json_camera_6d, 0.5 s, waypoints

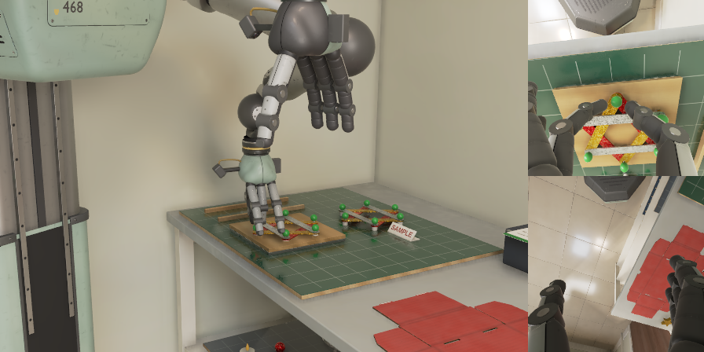R 46 -61 803, 0 97 23, 59 -19 78, 126, tips 0 -75 145, 23 74 147, 0 74 147, -23 74 147. L -16 94 1431, 0 97 23, -31 -22 92, 21, tips 0 21 145, 23 -95 135, 0 -19 147, -23 -95 135. Base. Camera 487, 0 -97 -24
{"right": {"position": [0.046, -0.061, 0.803], "rotation": [-0.805, -0.143, 0.576, 0.593, -0.187, 0.783], "gripper": 0.126, "thumb": [0.000, -0.075, 0.145], "index": [0.023, 0.074, 0.147], "middle": [0.000, 0.074, 0.147], "ring": [-0.023, 0.074, 0.147]}, "left": {"position": [-0.016, 0.094, 1.431], "rotation": [-0.950, 0.077, -0.302, -0.312, -0.222, 0.924], "gripper": 0.021, "thumb": [0.000, 0.021, 0.145], "index": [0.023, -0.095, 0.135], "middle": [0.000, -0.019, 0.147], "ring": [-0.023, -0.095, 0.135]}, "base": [0.000, 0.000, 0.000]}

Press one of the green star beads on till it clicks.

{"right": {"position": [0.046, -0.062, 0.803], "rotation": [-0.805, -0.142, 0.576, 0.593, -0.188, 0.783], "gripper": 0.126, "thumb": [0.000, -0.075, 0.145], "index": [0.023, 0.074, 0.147], "middle": [0.000, 0.074, 0.147], "ring": [-0.023, 0.074, 0.147]}, "left": {"position": [0.022, 0.086, 1.405], "rotation": [-0.910, 0.099, -0.403, -0.415, -0.213, 0.885], "gripper": 0.001, "thumb": [0.000, 0.010, 0.145], "index": [0.023, -0.103, 0.129], "middle": [0.000, -0.007, 0.147], "ring": [-0.023, -0.103, 0.129]}, "base": [0.000, 0.000, 0.000]}
